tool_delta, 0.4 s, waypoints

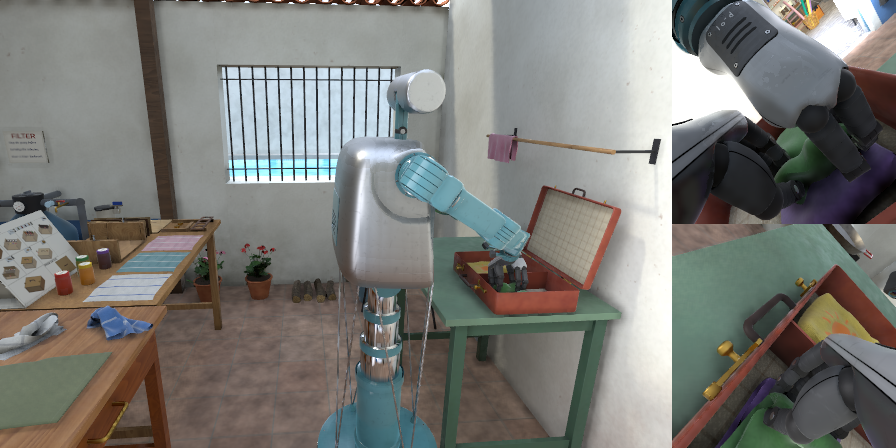R 598 628 1350, 2 98 -20, -8 20 98, 8, tips 15 35 124, 21 58 125, 3 58 125. L 670 628 1353, 2 98 -21, -8 21 97, 8, tips 17 -37 123, 20 -61 125, 3 -59 126. Base. Camera 682, 0 27 96, 100 0 0

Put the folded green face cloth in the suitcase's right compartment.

R500502499500500500492t503522492i499487495m501492496 L499502500500500500492t501482493i501516494m501507496
